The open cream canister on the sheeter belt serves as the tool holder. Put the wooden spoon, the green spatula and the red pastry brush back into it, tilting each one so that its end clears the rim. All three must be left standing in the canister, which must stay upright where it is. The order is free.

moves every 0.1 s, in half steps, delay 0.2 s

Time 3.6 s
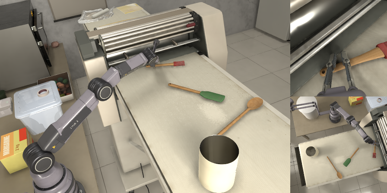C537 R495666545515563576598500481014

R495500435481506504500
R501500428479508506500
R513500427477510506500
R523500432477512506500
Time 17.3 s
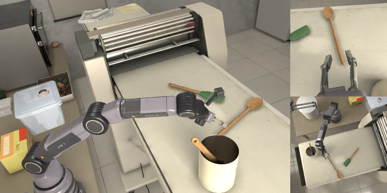C537 R545652407558572537558495419036

hold
hold
hold
R511520507
R521540514
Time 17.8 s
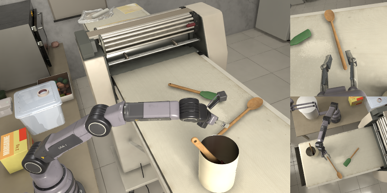C537 R547654408559569541557500418036

R524548519
R522542516
R519534512502500500500
R513524509
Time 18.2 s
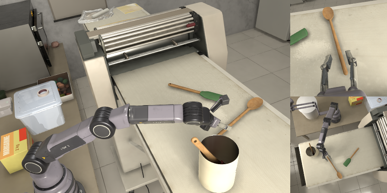C537 R550661411559570541557500418036

R508514505
hold
hold
hold
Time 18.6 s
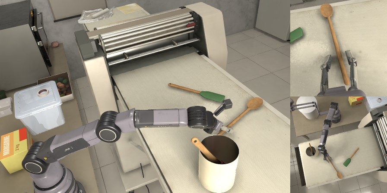C537 R553666413559569542557500418036

R500500500500500500464
hold
hold
hold
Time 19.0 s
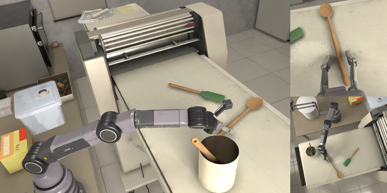C537 R553666413559569542557500418034

hold
hold
hold
hold
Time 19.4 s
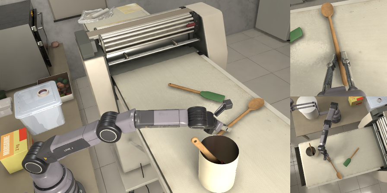C537 R553666413559569542558500418012

hold
hold
R491472491494496497500
R482442480486494495500
R473416467477492492500
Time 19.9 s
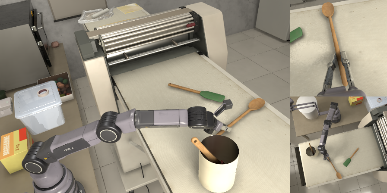C537 R553666413559569542558500418011

R466408460469488489500
R463406452465488488500
R461412448463488490500
R461420446463490490500
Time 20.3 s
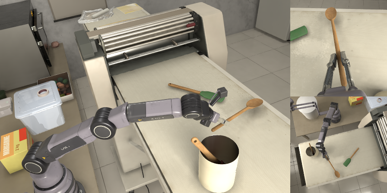C537 R548651407560572535562485423011

R459424444463490490500
R458426439463490490500
R458426437463490490500
R458428435463492490500
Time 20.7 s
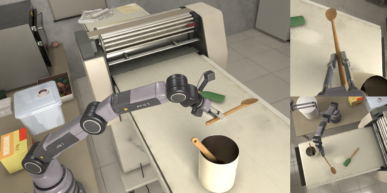C537 R540634396563575520566461436011

R461430432463492490500
R459432429463492490500
R459432427463490488500
R457432429463492490500
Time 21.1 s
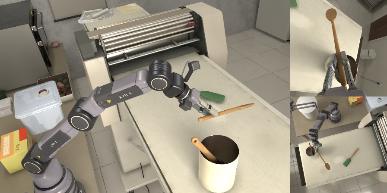C537 R531619382567574503567442454011

R455432427463492490500
R453434429463494492500
R451438431460494494500
R451442433460494496500
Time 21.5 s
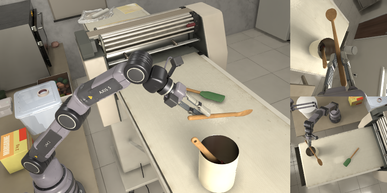C537 R521605367572569488565428476011

R448448434462494496500
R454458443464496498500
R456466453468498501500
R468480463476498504500
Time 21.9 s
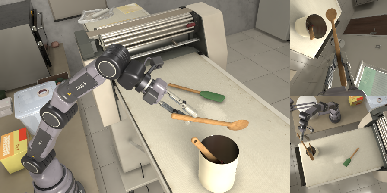C537 R510592353574561473563423500011

R475488473483498504500
R487496485490500501500
R496498496496500500500
R500500500
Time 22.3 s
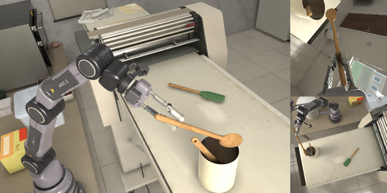C537 R503587345574557463565426516011

hold
R500502502
R495510512501498508500
R494522521498496516500
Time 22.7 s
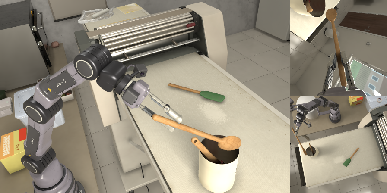C537 R502587344574556462565426517011

R511548529494500521500
R529566535486506523500
R539572536483508524500
R539562534484508522500
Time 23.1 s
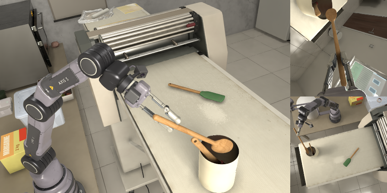C537 R502592348568562462572433519011

R535552530484508518500
R531544527486506517500
R526538523488504515500
R522530520491502511500
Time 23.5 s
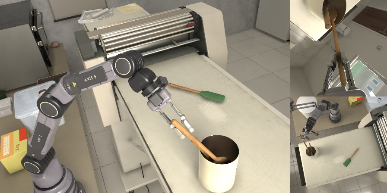C537 R510606355555567451583448522011

R518522516493502507500
R515516512495502508500
R508508505
R502504502
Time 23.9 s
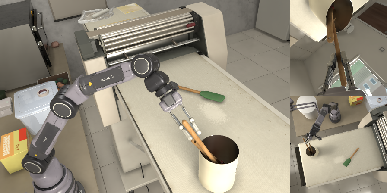C537 R515612359548568445587457523011

hold
hold
R500498500498500500513
hold
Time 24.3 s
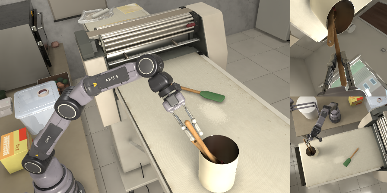C537 R516614360546568444588459523011

R500500500
hold
hold
hold
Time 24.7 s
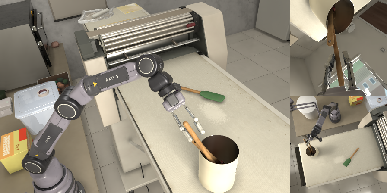C537 R516613360547568443588459524024

R502494524506502497500
R507492551515502493522
R521504572523504488500
R534524580529506487500
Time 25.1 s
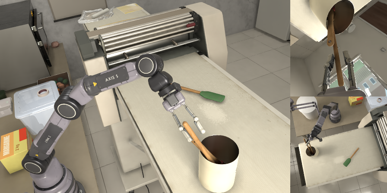C537 R516613362547568444588458523024

R538536584535508488500
R534538584537508490500
R528538583537508492500
R524540583537508494500
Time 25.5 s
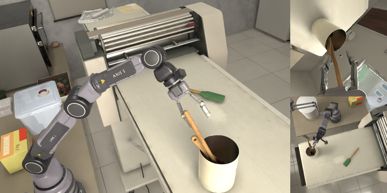C537 R522617378551574456584447509045

R518536582537508496500
R512536580538508498500
R508532581538510498500
R506532581536510500500
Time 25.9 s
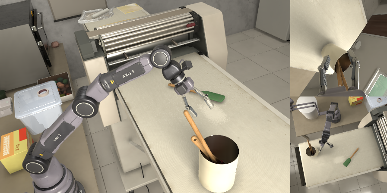C537 R528625395553581474581443489046

R506532581536510500500
R508532579538510500500
R512532584538510498500
R516532584536510500500
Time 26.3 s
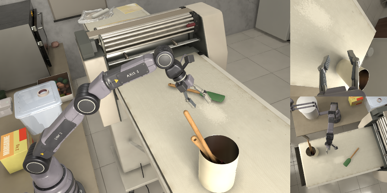C537 R530632412553585492579448469046

R518532584536510500500
R522532585536510498500
R523534587538510498500
R525534587538510498500
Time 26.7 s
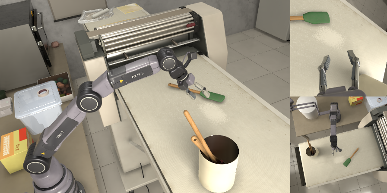C537 R533638429554584511575458450046

R525532587538510498500
R523530587536510498500
R521528587536512500500
R520528584536512500500
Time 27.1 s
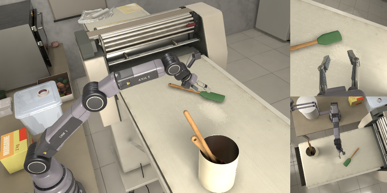C537 R538645448557577529570472434046

R514524576532510501500
R512522564528508501500
R509520551522508500500
R506518537516506502500
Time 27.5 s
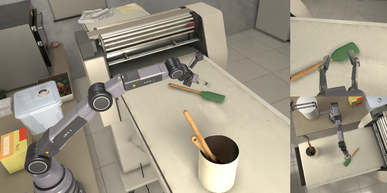C537 R542651465560568542564490424046

R504512522510502501500
hold
R500500500500500500500
hold
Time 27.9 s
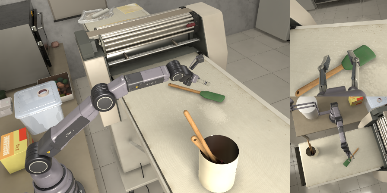C537 R544655473562562548561500421046

hold
R511518509
R522538518500500498500
R524546521
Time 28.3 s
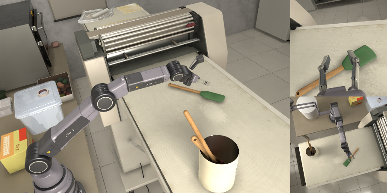C537 R544655473562562548561500421046

R522540518
R519532514
R511526509
R498512498
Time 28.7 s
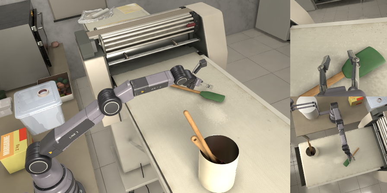C537 R549663477562562548561500421046

R485504486500500502500
R472498475498500504500
R463500466495500506500
R454502457493500509500
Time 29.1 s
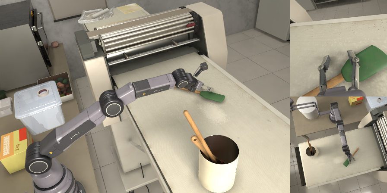C537 R549666477562562548561500421046

R447502452493500509500
R445502452493500509500
R443506452493500511500
R445506450493500511500
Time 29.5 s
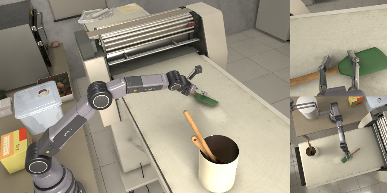C537 R540665469559566545561500421046

R445504450493500511500
R445504452493500511500
R445504450493500511500
R445504450491500511500
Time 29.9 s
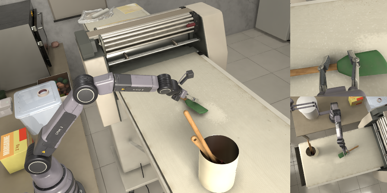C537 R528665459555572542561500421046

R445504452491502511500
R450504457493502509500
R459502464495500510500
R476490479493492507500
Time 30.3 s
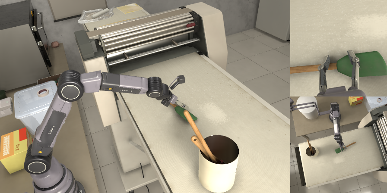C537 R516665449550578538561499421046

R491480493491482505493
R498476500490474503500
R498482502485470505500
R498486504485466505500
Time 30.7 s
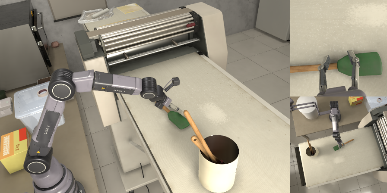C537 R510664444544582536566498425046

R498488504485466505500
R498488502485466505500
R496488502485466505500
R496488502485466505500
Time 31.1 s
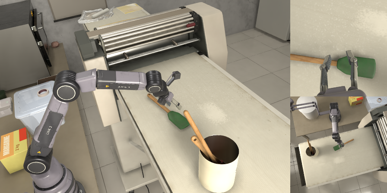C537 R510660444533587537581494442040

R496488502486464503500
R496488502486464503500
R496488502485466505500
R496490502485466505500
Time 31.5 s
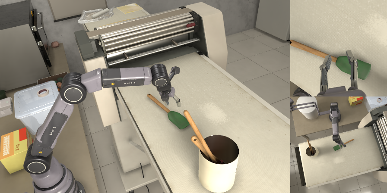C537 R509658445521592534593492465040

R494492499485466505500
R494490499485466505500
R494490499485466505500
R494490501485466505500
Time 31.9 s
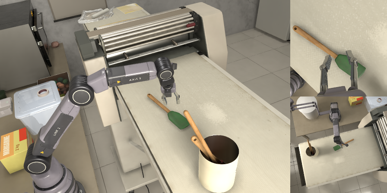C537 R508656445510596528599493490040

R494492501486466503500
R494492499488470503500
R494492499490474503500
R496494500492478503500
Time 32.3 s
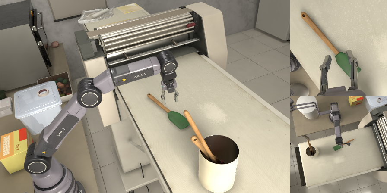C537 R507654445501598519599496516040

R496496502494484503500
R498498500496492502500
hold
hold
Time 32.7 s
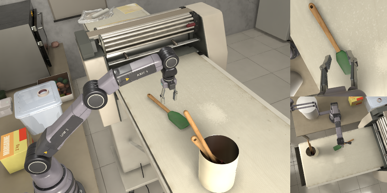C537 R506652445496599512595500532040

R500500500500500500500
R500500500500498500500
R498502502496490498500
R496508502492480495500
R494518501490472495500
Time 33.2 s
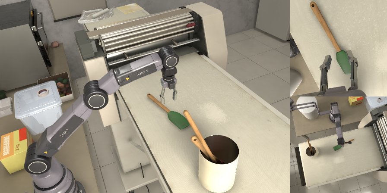C537 R505652445496599511594500533040

R494530503490470495500
R496546504494478495500
R496556502496488498500
R498552500
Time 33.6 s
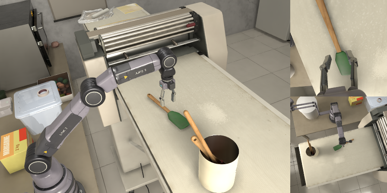C537 R504656445498600505587500549040

R500538502
R500520502500500500500
hold
hold
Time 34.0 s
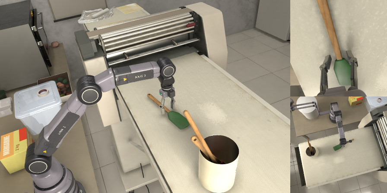C537 R504666446498600503584500554040

hold
R500500500500500500460
hold
hold
hold
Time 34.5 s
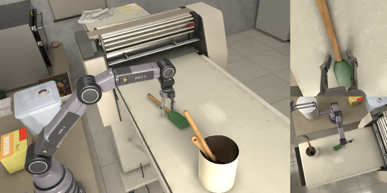C537 R504667446498600503584500554038

hold
hold
hold
hold
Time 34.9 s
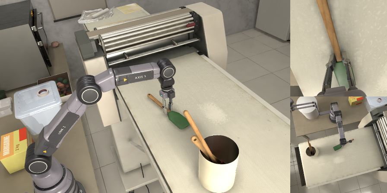C537 R504667446498600503584500554015

hold
hold
R506476484495496493500
R511448467489494487500
R520428446482490480500
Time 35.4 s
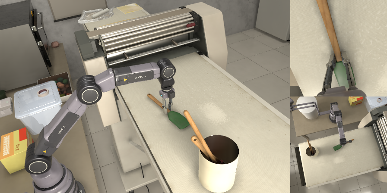C537 R504667446498600502584500554015

R525426432476488475500
R530426425475488473500
R532428425475488473500
R534430425475488473500
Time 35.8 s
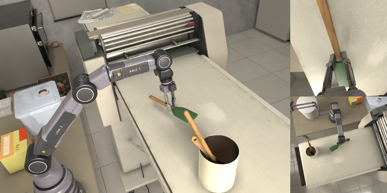C537 R508652434514598489579496561015

R534428425475488471500
R534426425473488471500
R532424425473488473500
R530422427473488473500
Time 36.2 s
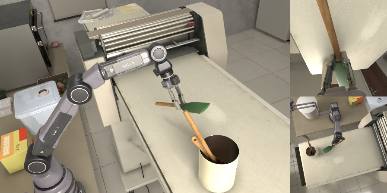C537 R515637418534590474572493569015

R530420427473488473500
R527418428473488473500
R527418430473488473500
R527420430473490473500
